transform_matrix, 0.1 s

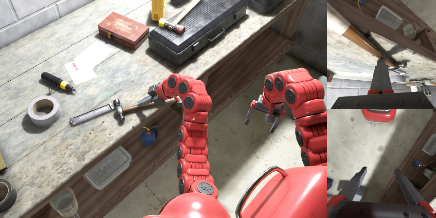R 632 80 110, 0 0 -100, 0 100 0, 80. L 596 540 35, -8 65 -76, -97 -21 -8, 0. Camera -78 172 1045, 55 22 -81, 40 -92 2
right matrix: -1.000 0.000 -0.002 0.632 0.000 1.000 -0.001 0.080 0.002 -0.001 -1.000 0.110; gripper: 0.080
left matrix: 0.214 -0.974 -0.078 0.596 -0.729 -0.212 0.651 0.540 -0.651 -0.082 -0.755 0.035; gripper: 0.000

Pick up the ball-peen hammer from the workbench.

right matrix: -1.000 0.000 -0.003 0.633 0.000 1.000 -0.002 0.082 0.003 -0.002 -1.000 0.110
left matrix: 0.257 -0.957 -0.131 0.594 -0.729 -0.281 0.624 0.547 -0.634 -0.065 -0.770 0.040; gripper: 0.040
